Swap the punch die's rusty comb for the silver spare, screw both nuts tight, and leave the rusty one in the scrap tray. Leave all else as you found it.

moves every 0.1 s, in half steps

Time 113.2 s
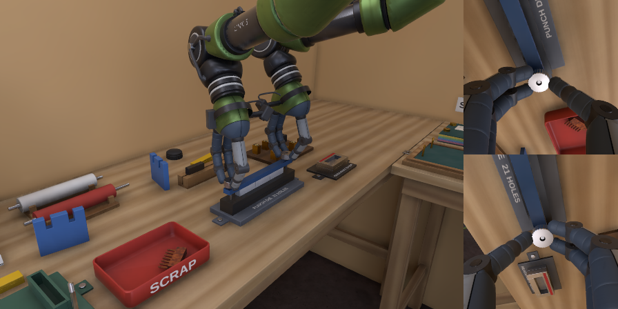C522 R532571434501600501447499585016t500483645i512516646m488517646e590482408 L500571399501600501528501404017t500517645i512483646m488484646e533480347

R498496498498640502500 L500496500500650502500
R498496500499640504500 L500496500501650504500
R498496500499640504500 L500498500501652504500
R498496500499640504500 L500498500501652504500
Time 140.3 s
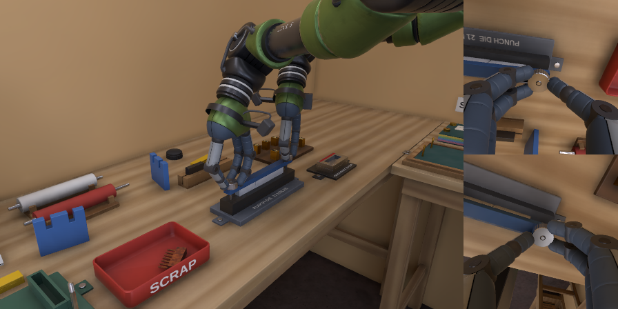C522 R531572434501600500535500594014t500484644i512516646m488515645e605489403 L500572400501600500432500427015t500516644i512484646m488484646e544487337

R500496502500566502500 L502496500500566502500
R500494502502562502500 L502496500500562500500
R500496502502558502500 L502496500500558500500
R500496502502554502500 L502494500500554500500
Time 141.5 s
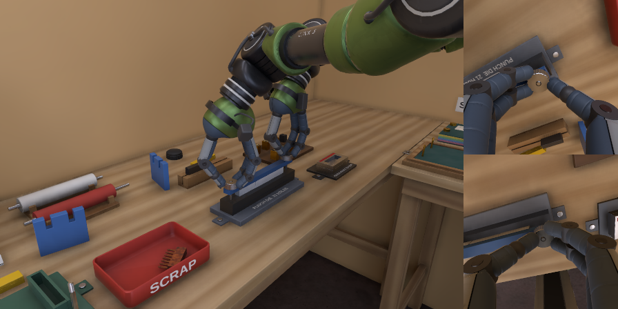C522 R530571434499600499580501560008t500490641i512512645m488518647e614493397 L500572400500600500403500476015t500516644i512483646m488485646e549492328

R505502495502500498500 L502494498500524500500t500473485i500526487
L502494498500532500500
L502496500500538500500
L502496498500542502500
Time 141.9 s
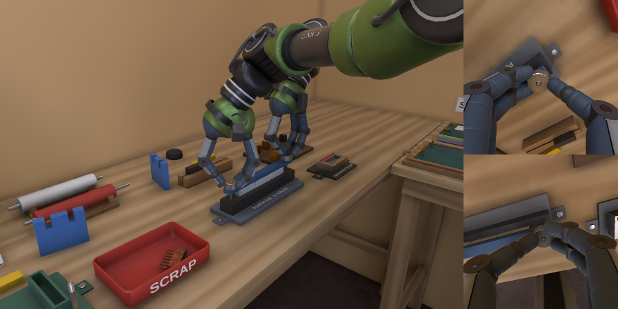C522 R530571434499600499580501560008t500490641i512512645m488518647e614493397 L500572400500600500400500494015t500516644i512483646m488485646e550493325

L502494500500540500500
L502494498500538500500
L502496500500530500500
hold
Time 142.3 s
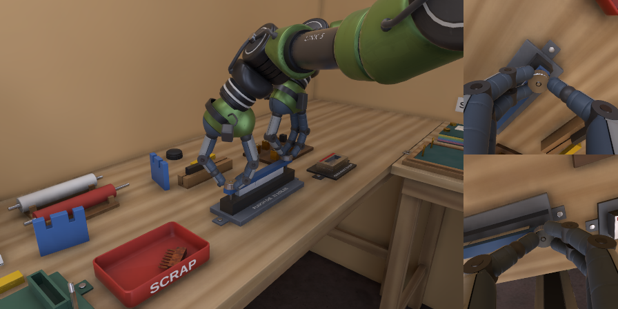C522 R530571434499600500580501560008t500490641i512512645m488518647e614493397 L500572400500600499401500514014t500516644i512484646m488485646e551493322

hold
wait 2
R507504495t500520490i500481491m500475489 Lt500484493i500514494m500514494
R509504493502498498500t500508497i500492496m500485494 Lt500498500i500501500m500501500
R509504493502496498500t500493503i500505500m500499498 Lt500501500i500499500m500499500
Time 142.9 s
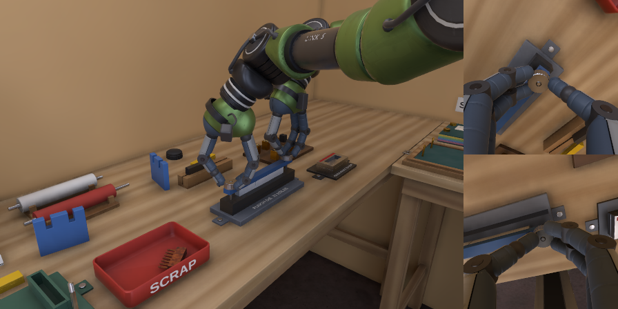C522 R530571434499600500580501560009t500489641i512512645m488518647e614493397 L500572400500600499401500515017t500517644i512483646m488483646e551494321

R507504493501492496500t500487505i500511502m500505500 L502494500t500502500i500498500m500498500
R507504493499482496500t500485505i500513502m500505500 L502484498500500500500t500503499i500498499m500497499
R505506493500472498500t500484505i500512502m500505501 L501470496500494500500t500507500i500494500m500492500
R502504498502462500500t500492502i500504501m500502501 L499454492500482500500t500513500i500487500m500488500
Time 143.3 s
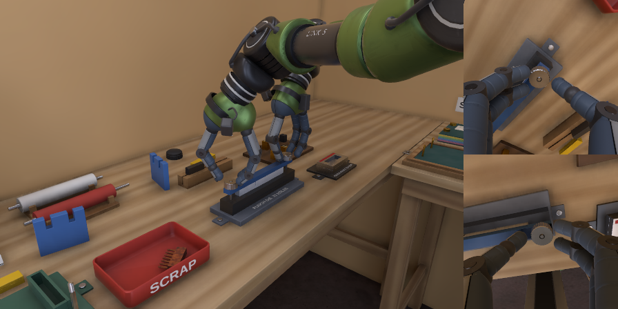C522 R531571434500600500573500569033t500474646i512524647m488523647e613492398 L500569400500600500401500514028t500523644i512478646m488478646e551494321

R502502498502456500500t500499500i500500501 L494442485500470500500t500511501i500489501m500489501
R504502498500454500500t500503499i500498500 L484434470500458500500
R504504498500458500500m500499499 L472432453500450500500
R504504498500466500500t500503499 L467440444500452500500
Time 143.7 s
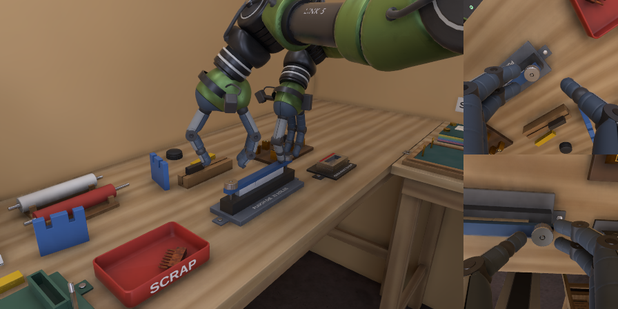C522 R531572434500600500553500585031t500475645i512523647m488523647e609491401 L497558395500600500401500489046t500532645i512469647m488469647e552494319

R504504498500476498500 L466450442500462500500
R504504498500484498500 L471462449498476500500
L477472459
L487482474
